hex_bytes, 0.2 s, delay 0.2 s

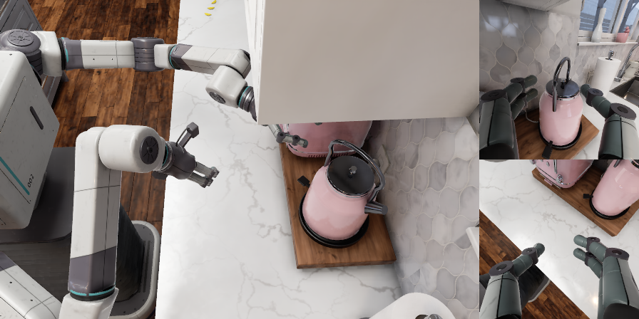R -91 661 443, 37 83 41, 73 1 -68, 44, tips 0 -31 145, 12 30 147, -12 30 147. L 162 639 531, 86 10 -51, -51 1 -86, 67, tips 0 42 146, 12 -41 147, -12 -41 147. Camera 969, 0 82 57, 100 0 0

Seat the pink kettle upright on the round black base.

800800800800800800A638008008008008008008008008007E083C6C7800800800789800800800800800800800800800
